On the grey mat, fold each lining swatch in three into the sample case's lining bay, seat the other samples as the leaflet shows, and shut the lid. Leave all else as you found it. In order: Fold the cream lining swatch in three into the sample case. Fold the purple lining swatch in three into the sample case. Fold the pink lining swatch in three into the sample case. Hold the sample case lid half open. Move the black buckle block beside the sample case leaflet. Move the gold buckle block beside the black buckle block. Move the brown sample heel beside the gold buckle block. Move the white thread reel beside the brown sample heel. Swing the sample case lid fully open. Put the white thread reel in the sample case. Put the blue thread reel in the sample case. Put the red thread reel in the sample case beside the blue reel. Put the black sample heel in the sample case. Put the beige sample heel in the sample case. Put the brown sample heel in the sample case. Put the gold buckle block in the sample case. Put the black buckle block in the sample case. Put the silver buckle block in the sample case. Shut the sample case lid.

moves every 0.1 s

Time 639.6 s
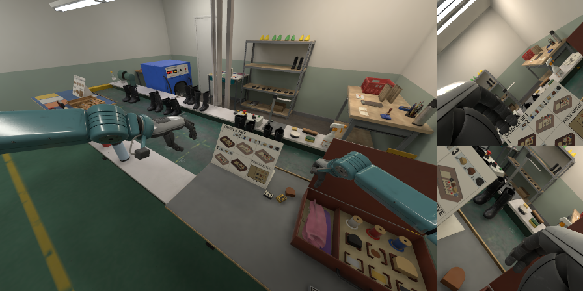C537 R608627360501600504533496594062t515508625i521586626m504586625e620577263 L474571350528591531438542434041t515481624i521425625m504425625e385528280 E500537

R492497521501497500500e489500518
R493498520e488501517
R494499519500498500500
R495499519500498500500
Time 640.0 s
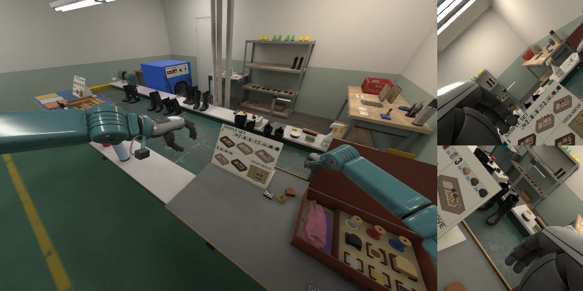C537 R606626369501600504530496595062t515508625i521586626m504586625e615578271 L474571350528591531438542434041t515481624i521425625m504425625e385528280 E500537

R497498518501498500500
R498498517501498500500
R499499516500498500500
R499499515500498499500
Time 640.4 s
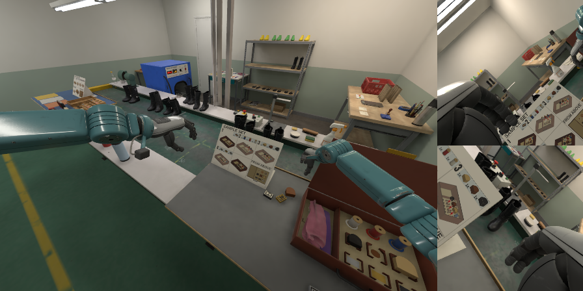C537 R605626376501600504527496596062t515508625i521586626m504586625e610577278 L474571350528591531438542434041t515481624i521425625m504425625e385528280 E500537

R500499514
R501500513500499500500
R502500511500498500500
R502500510
